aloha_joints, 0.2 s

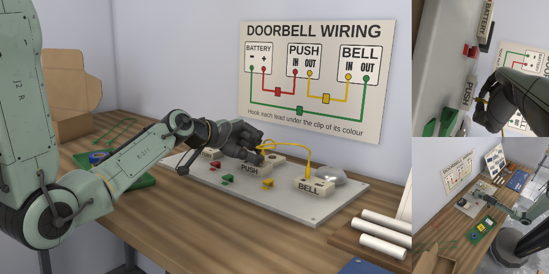R joints -7 -3 109 -37 -40 -32, 652 -57 56, 51 -75 -43, 85 52 11, 3, tips 22 40 128, 25 69 131, 8 54 76, -14 51 67. Torso joints 641. Camera -110 -547 377, 71 65 -29, 67 -74 0
[-0.118, -0.048, 1.908, -0.648, -0.702, -0.561, 0.02, 0.022, 0.040, 0.128, 0.025, 0.069, 0.131, 0.008, 0.054, 0.076, -0.014, 0.051, 0.067, 0.641]

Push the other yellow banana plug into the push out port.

[-0.119, -0.047, 1.908, -0.649, -0.701, -0.560, 0.10, 0.022, 0.035, 0.128, 0.024, 0.077, 0.130, 0.008, 0.053, 0.083, -0.013, 0.048, 0.075, 0.641]
